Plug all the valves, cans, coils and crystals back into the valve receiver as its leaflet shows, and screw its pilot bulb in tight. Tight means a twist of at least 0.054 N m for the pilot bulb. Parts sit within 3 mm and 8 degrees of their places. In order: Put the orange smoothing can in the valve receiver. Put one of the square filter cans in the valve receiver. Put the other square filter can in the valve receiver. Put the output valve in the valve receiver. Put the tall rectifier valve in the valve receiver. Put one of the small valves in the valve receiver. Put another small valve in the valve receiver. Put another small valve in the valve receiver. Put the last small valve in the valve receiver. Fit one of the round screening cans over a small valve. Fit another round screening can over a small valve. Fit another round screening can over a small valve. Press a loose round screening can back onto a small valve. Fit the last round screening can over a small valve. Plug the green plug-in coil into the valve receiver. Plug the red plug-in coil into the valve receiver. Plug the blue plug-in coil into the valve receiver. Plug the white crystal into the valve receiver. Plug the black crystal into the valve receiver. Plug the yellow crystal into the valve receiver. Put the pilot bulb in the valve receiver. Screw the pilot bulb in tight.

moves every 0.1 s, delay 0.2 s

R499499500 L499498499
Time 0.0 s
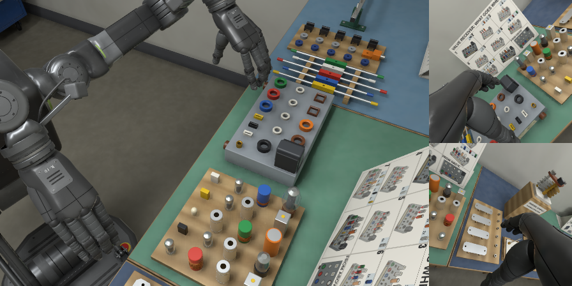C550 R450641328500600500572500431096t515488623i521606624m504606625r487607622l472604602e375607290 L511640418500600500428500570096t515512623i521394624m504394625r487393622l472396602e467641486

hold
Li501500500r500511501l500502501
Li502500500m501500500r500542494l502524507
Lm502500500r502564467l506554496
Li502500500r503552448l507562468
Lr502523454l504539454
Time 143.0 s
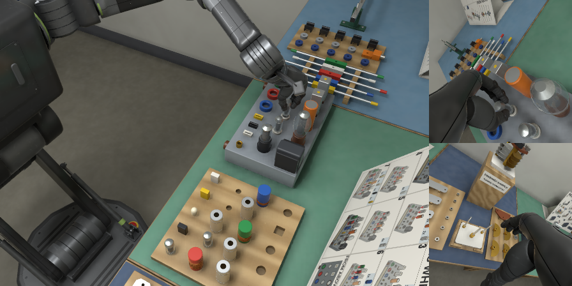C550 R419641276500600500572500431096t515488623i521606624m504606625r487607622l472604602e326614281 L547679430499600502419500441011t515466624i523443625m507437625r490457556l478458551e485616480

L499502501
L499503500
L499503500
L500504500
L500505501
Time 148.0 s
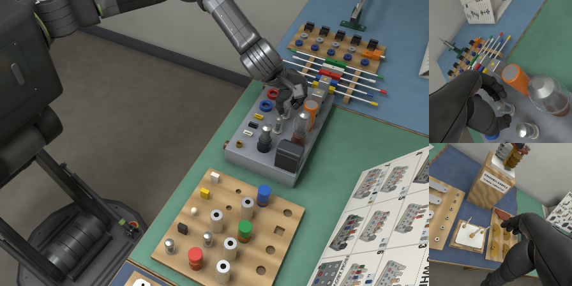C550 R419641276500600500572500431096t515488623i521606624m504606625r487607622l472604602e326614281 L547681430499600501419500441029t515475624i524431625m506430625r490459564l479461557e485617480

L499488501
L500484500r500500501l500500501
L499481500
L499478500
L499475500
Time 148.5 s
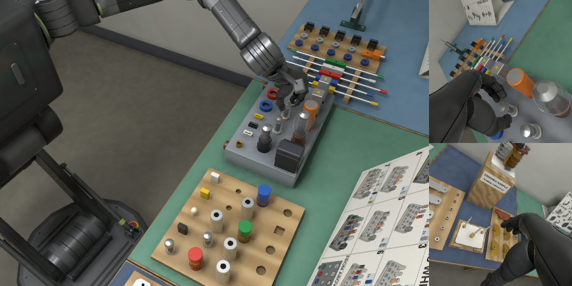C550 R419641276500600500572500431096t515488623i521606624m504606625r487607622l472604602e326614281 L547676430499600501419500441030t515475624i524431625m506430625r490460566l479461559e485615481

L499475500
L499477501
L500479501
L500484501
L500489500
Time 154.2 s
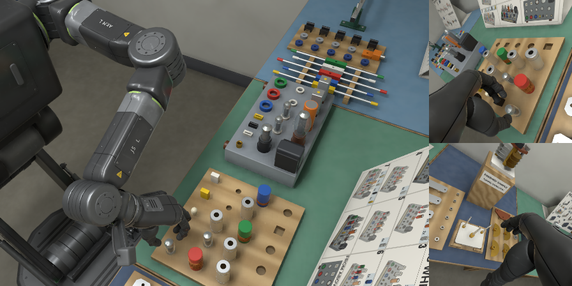C550 R419641275500600500572500431096t515488623i521606624m504606625r487607622l472604602e326614281 L475687341500600500411500454030t515475624i524431625m506430625r490460566l479461559e473622404

L501511501
L501508501
Le500508499
L500501502
hold
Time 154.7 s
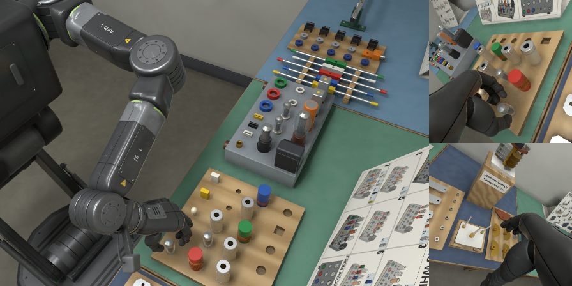C550 R419641275500600500572500431096t515488623i521606624m504606625r487607622l472604602e326614281 L476692340500600500411500454030t515475624i524431625m506430625r490460566l479461559e473625403

hold
hold
L499499500t500496500i500504500m500505500
Le498505498
L499499500i500504500m500505500
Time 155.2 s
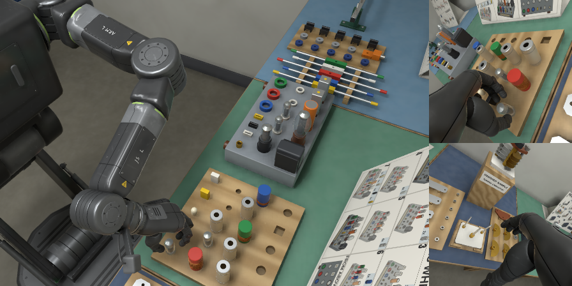C550 R419641275500600500572500431096t515488623i521606624m504606625r487607622l472604602e326614281 L476693341500600500411500454029t515475624i524431625m506431625r490460566l479461559e473626403

Lt500497500i500504500m500505500
Lt500497500i500504500m500505500
Li500504500m500505500
Lt499501500i500505500m500501500
Li500505500
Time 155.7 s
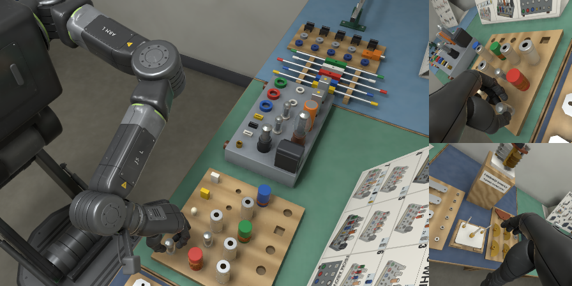C550 R419641275500600500572500431096t515488623i521606624m504606625r487607622l472604602e326614281 L476693340500600500411500454017t516470624i524438625m506439626r490460566l479461559e473627403

Li500505500
Li500505500
Li500505500
Li500505500
Lt501496499i499501499m500502499
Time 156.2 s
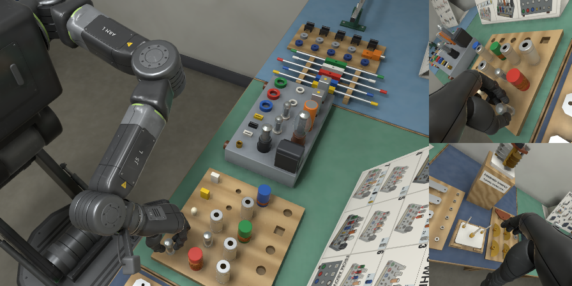C550 R419641275500600500572500431096t515488623i521606624m504606625r487607622l472604602e326614281 L476693340500600500411500454015t515472624i524445626m506439626r490460566l479461559e473627403

Lt501490498i498503498m500505498r500500498l500499498
Lt501488497m500506498r500500497l501500497
L500498501t501487497i499505498m500506498
L500495501t501486496i499506498m500507497r500500497l501500497
L500491501t501486496i499507497m500508496r500500497
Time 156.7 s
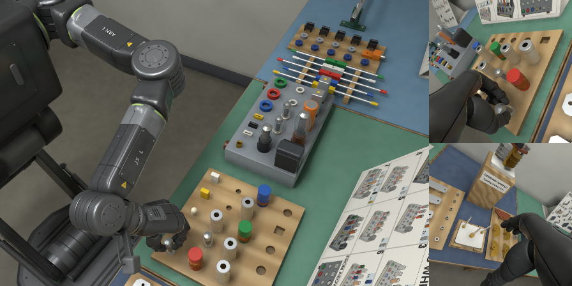C550 R419641275500600500572500431096t515488623i521606624m504606625r487607622l472604602e326614281 L476693340500600500411500454012t515469624i523446625m506440625r490460564l479461557e473627403

L499487502t501486496i498508497m499509496l500500498
L499483502i498507498r500500497l500500498
L499479501t501485496l500500498e499480499
L500475501e498475499
L500471502r500499497l500499498e498473500
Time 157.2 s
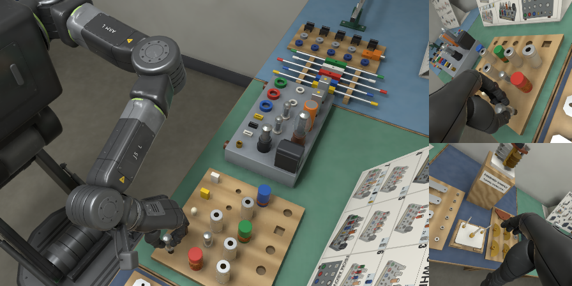C550 R419641275500600500572500431096t515488623i521606624m504606625r487607622l472604602e326614281 L476686340500600500411500455010t515469624i523447625m505440625r490460560l479461553e473623404

L500468501e497472501
L500467501e496472500
L500463501e494470500
L501458502r499499499l500499499e492464502
L505458509e493458509
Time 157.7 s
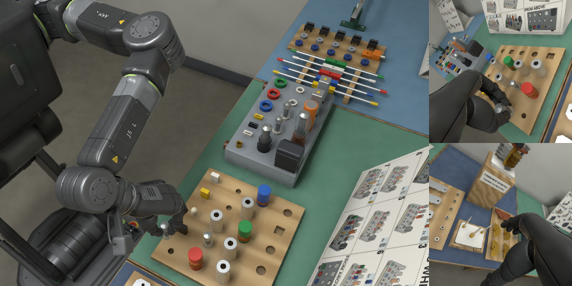C550 R419641275500600500572500431096t515488623i521606624m504606625r487607622l472604602e326614281 L476671340500600500411500454010t515469624i523447625m505440625r490459557l479460551e472609404

L512464520e501464519
L521475531t500486495r500498499l500499500e511477529
L527487537500499501500e517489534
L531496540e518495537
L531498540501499500500e514491537
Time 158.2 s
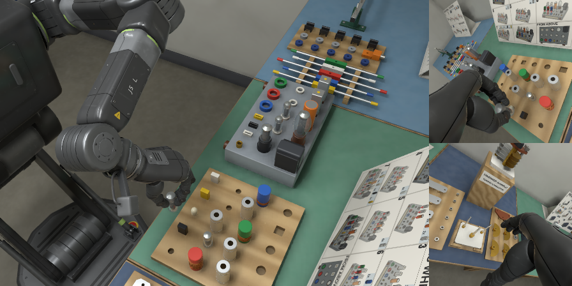C550 R419641276500600500572500431096t515488623i521606624m504606625r487607622l472604602e326614281 L483657350500600500411500454010t515469624i523447625m505440625r490457556l478458551e474595415

L531498541i499505498e510486537
L528498540500499500500t501485495m500510496e509489537
L528499540500498500500t500486496m500509496e510496538
L530500540e510501538
L532499540t500485496m500510496e508502539
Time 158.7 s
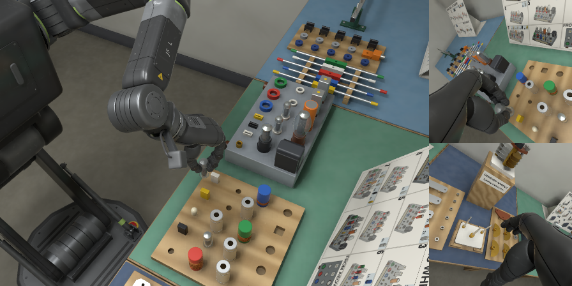C550 R419641275500600500572500431096t515488623i521606624m504606625r487607622l472604602e326614281 L498657369500600500412500453010t514469624i523448625m505440625r490457556l478458551e480591434

L532500542500499500500t501486496m500509496e507502540
L530499542e505503539
L529499542500499500500e503503539
L528500542500499500500e502507538
L528498541500499499500e502510537
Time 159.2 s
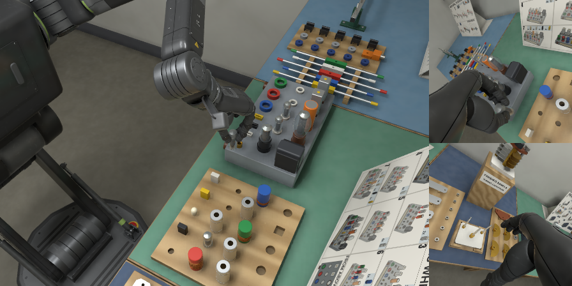C550 R419641275500600500572500431096t515488623i521606624m504606625r487607622l472604602e326614281 L513657389500600500413500451010t514469624i523448625m506440625r490457556l478458551e483592454

L528498541500499499500e500511536
L529498541e498509534
L529499542500499500500e496508532
L529498541500498500500e496507529
L529500540e496508526
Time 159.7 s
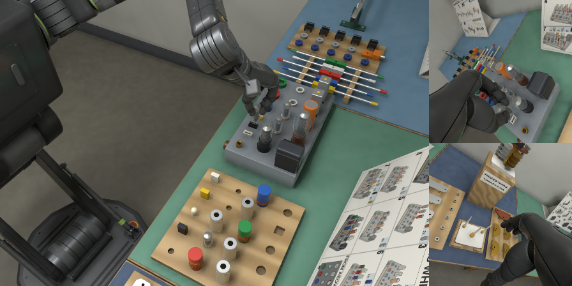C550 R419641276500600500572500431096t515488623i521606624m504606625r487607622l472604602e326614281 L527656409500600500413500450010t514469624i523448625m506440625r490457556l478458551e483596471

L530499539e495508524
L530500540e495508523
L530499540500499499500e495508520
L530498538e495507517
L529499537500499500500e496508514
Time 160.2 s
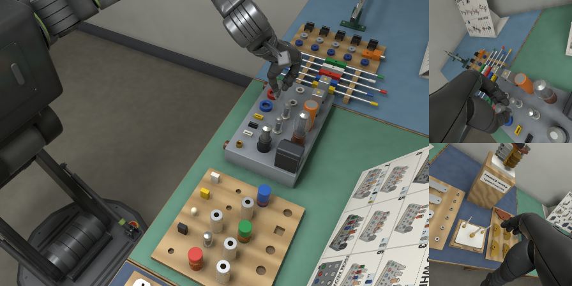C550 R419640276500600500572500431096t515488623i521606624m504606625r487607622l472604602e326614281 L542656428500600500414500449010t514469624i523448625m506440625r490457556l478458551e481600483

L526502534500499500500e497507511
L522509529
L515519521t501485495m500510495
L507524511t501486496i500504499m500510496
L501527504500499499500e503515502
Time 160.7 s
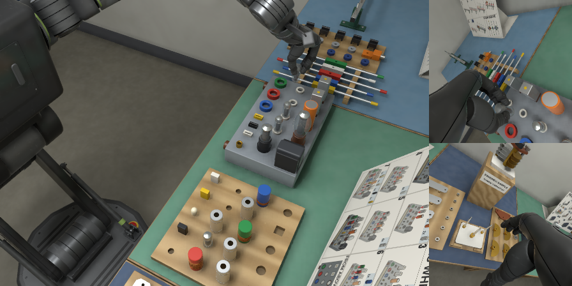C550 R419641276500600500572500431096t515488623i521606624m504606625r487607622l472604602e326614281 L554660443500600500415500448010t514469624i523448625m506440625r490457556l478458551e479605488

L499526500e503515501
L500523500
L500519501
L499515501
L498511500
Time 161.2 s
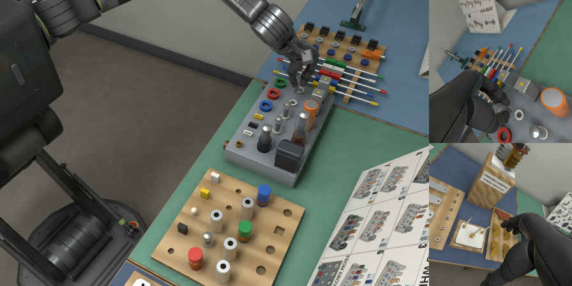C550 R419641276500600500572500431096t515488623i521606624m504606625r487607622l472604602e326614281 L555673444500600500415500447009t514468624i524448625m506439626r490457556l478458551e481610489

L499507500
hold
hold
hold
hold
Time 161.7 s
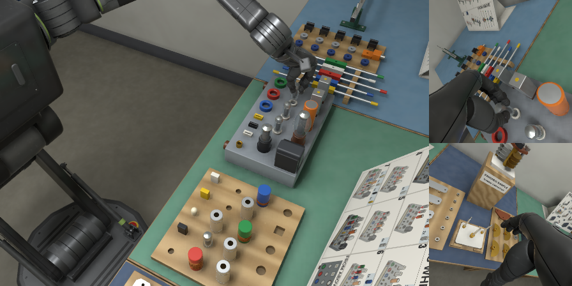C550 R419641276500600500572500431096t515488623i521606624m504606625r487607622l472604602e326614281 L555676444500600500415500447009t514468624i524448625m506439626r490457556l478458551e481612488

hold
L499498499
hold
hold
L499499500
Li499502499m500511495
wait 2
L499501500502500500500
L499503499503500500500
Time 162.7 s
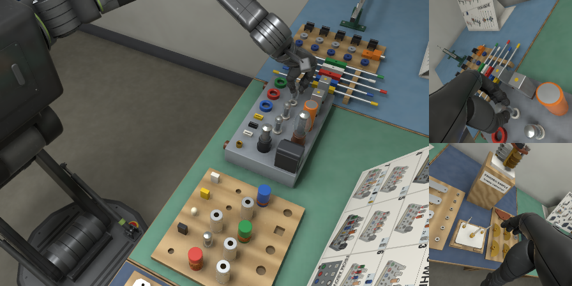C550 R419641276500600500572500431096t515488623i521606624m504606625r487607622l472604602e326614281 L555676444500600500415500447010t514468624i524448625m506439626r490457556l478458551e481612488

L499504498504500500500
L499503499503500500500
L499503500
L499502501
L499502501
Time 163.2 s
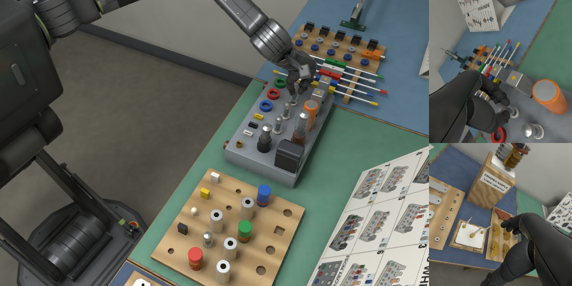C550 R419641276500600500572500431096t515488623i521606624m504606625r487607622l472604602e326614281 L555678443500600505415503447010t514468624i524448625m506439626r490457556l478458551e482612486

L499502500
L499502500
L499502500
L500503500
L500503500t501485495i499503498m499512494
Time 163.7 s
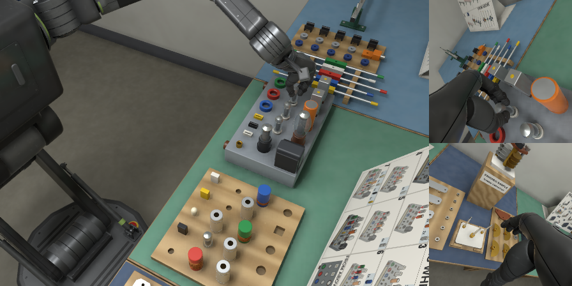C550 R419641276500600500572500431096t515488623i521606624m504606625r487607622l472604602e326614281 L554679443500600505415503447010t514468624i524448625m506439626r490457556l478458551e482612486

L500504501t502483495i499504498m499513494
L499504501t502481493i499505497m499514493
L499505501t502480493
L499505501i498505498
L499506501i498504499
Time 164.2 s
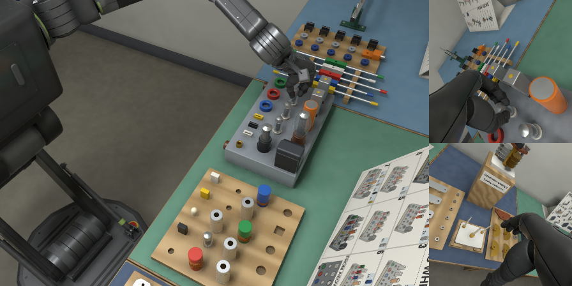C550 R419641276500600500572500431096t515488623i521606624m504606625r487607622l472604602e326614281 L555680443501600505415503447009t515468624i524449624m506440625r490457556l478458551e482613486

L499507501
L499507502
L499507502
L499507502
L499508501
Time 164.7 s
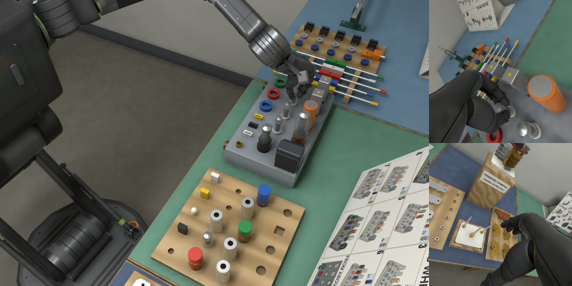C550 R419641276500600500572500431096t515488623i521606624m504606625r487607622l472604602e326614281 L555681443501600505415503447009t515468624i523448625m506440625r490457556l478458551e483613486

L500500501500500500500
hold
L500500501500500501500
hold
hold
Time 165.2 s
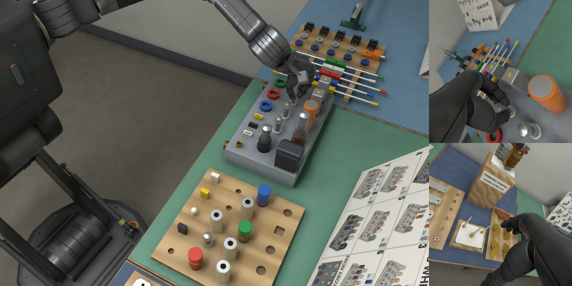C550 R419641276500600500572500431096t515488623i521606624m504606625r487607622l472604602e326614281 L555681443501600505415503447009t515467624i523448625m506439625r490457556l478458551e482613486

hold
L499500501t500481493
hold
L499499501
L499498501
L499497501
Lt499488496i500502499m500512495
